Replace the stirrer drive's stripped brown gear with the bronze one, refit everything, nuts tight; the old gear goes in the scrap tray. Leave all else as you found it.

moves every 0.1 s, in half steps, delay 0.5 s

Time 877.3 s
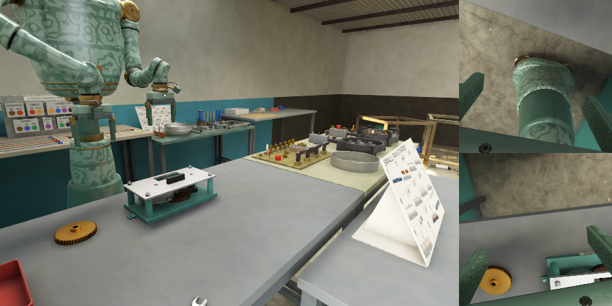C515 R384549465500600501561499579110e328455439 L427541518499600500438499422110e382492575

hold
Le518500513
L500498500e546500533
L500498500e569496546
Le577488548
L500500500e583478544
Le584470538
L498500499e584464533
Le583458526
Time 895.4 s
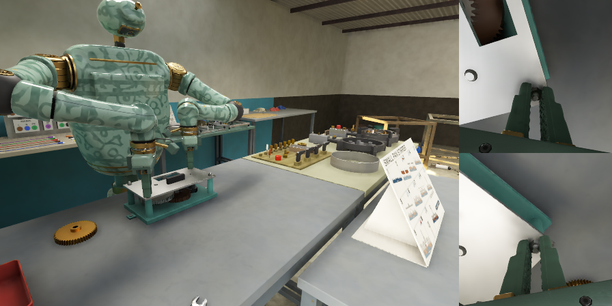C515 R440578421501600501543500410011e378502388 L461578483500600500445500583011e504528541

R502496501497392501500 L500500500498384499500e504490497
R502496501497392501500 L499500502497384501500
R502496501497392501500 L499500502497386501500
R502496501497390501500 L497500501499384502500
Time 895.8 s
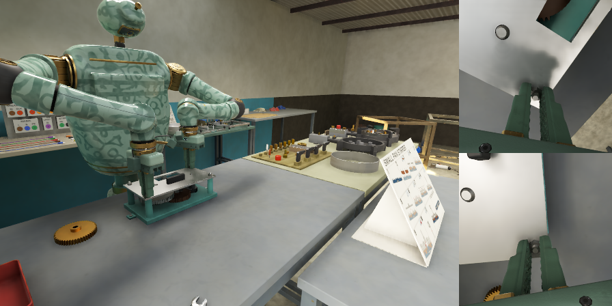C515 R440578421500600501590500457011e380497388 L461578483500600501403500526011e506525540

R502496501498400499500 L497500501497394501500e503494499
R502496501498436499500 L498500499497432501500
R502496501498474499514 L498500499497474501514
hold
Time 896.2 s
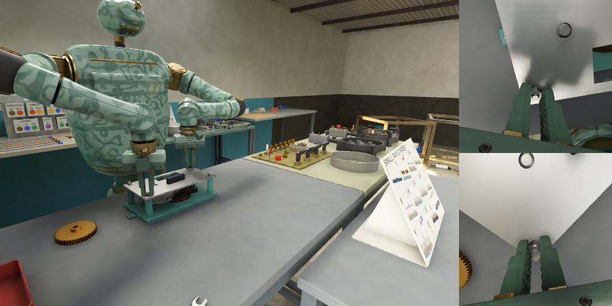C515 R440578421500600501590500543011e382492389 L461578483500600501423501437011e507522540

hold
L499498502500500500500
R500500500500510500500 L499498502500508500500
R499500502500550500500 L500498500500548500500
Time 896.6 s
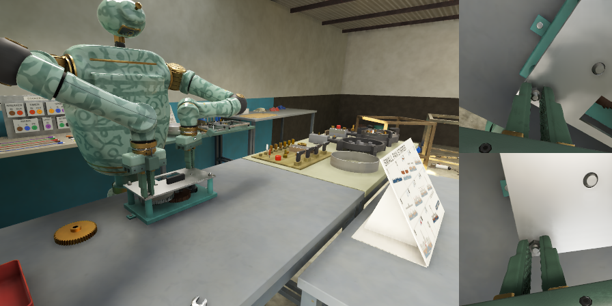C515 R440578421500600501560499580021e384489389 L461578483500600501464501407025e507521539

R499500502500592500500 L500500500500592500500
R499498502498616499500 L500500500500616500500e493516506
R498498499498620499500 L499498502498620499500
R498500499500620500500 L499498502498622499500
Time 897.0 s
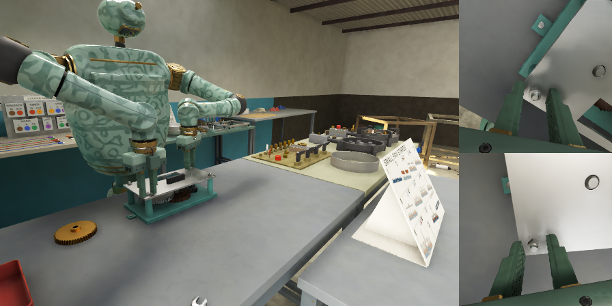C515 R440577421500600500560500580025e384489389 L461578484500600500463500407025e507521539

R498500499501622498500 L499498502501622498500e495514502
R500500500501622498500 L500500500501620498500
R500500500498620499500 L500500500501620498500
R499500502500620500500 L499500502500622500500e494516504
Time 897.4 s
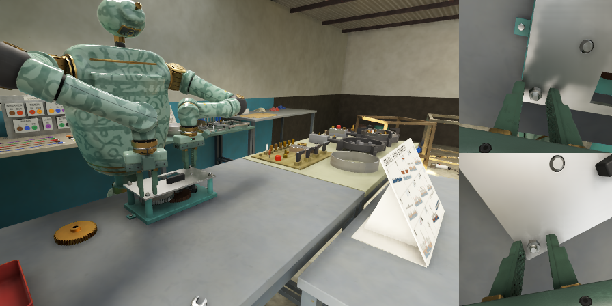C515 R440577421500600500596500527025e382493389 L461578483499600500414500448025e506523541

R499498502500622500500 L499500502500624500500
R499500502498622499500 L500500500500622500500
R500500500498622499500 L500498500499622497500e491516505
R500500500499620497500 L500498500499620497500
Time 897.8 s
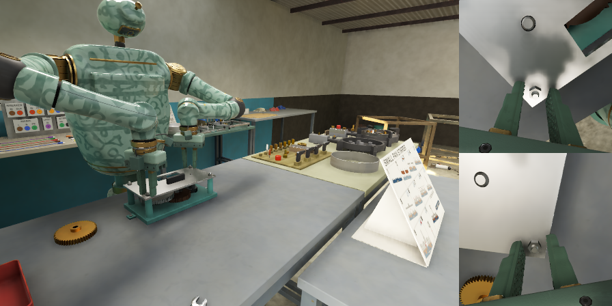C515 R440577421500600500583500444025e380498388 L461578483500600500405500532025e505526541

R498500499499620497500 L499500502500620500500
R497500501500620500500 L500500500500620500500e491518505
R499500502500620500500 L500500500500620500500
R500500500498620499500 L500500500500620500500e488518503
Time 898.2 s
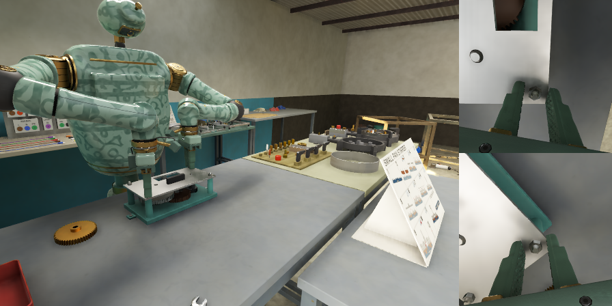C515 R440577421500600500499500400025e378505388 L461578484500600500475500597025e504529542

R500500500498620499500 L499500502501622498500
R499500502500622500500 L497500501499622497500e487520505
R499500502501620498500 L497500501500620500500
R500500500498622499500 L500498500500622500500e487522505
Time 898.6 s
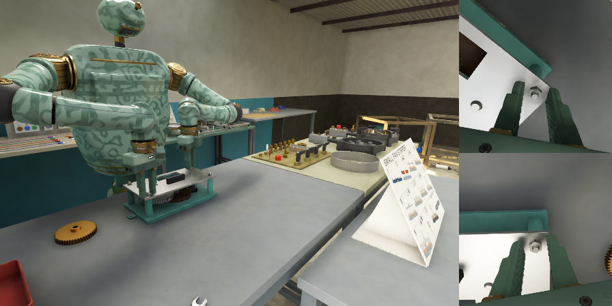C515 R440577421500600500430500429025e376511389 L461578484500600500548500587025e502532543

R500500500498622499500e497516505 L502498501500622500500
R499498502500620500500e499504502 L500500500500620500500
R500498500500612500475 L500500500500612500475
R500500500500572500500 L500500500500572500500
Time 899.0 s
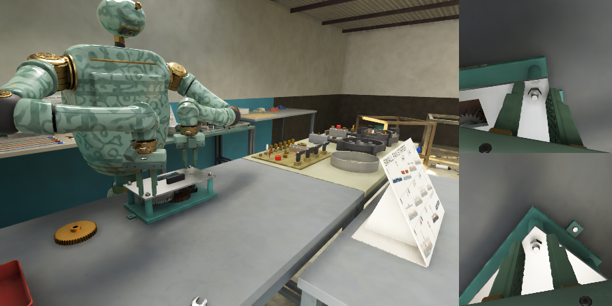C515 R440577421500600500400500508025e374518391 L461578484500600500598500519025e500536544

hold
R499500502500504500500 L499500502500504500500
hold
hold
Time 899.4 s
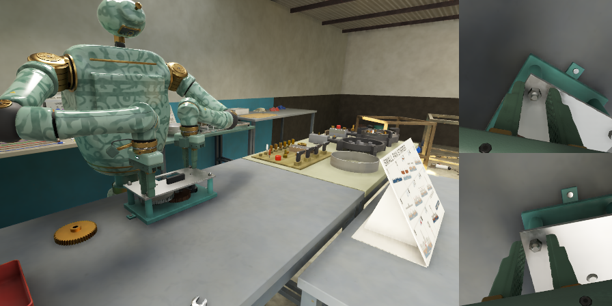C515 R440577421500600500450500587013e374521392 L461578484499600500571500430013e496540545

R499500502500450500500 L499500502500452500500
R499500502500402500500 L499500502500402500500e511486496
R500500500500382500500 L500500500500380500500
R500500500500382500500 L500500500500380500500
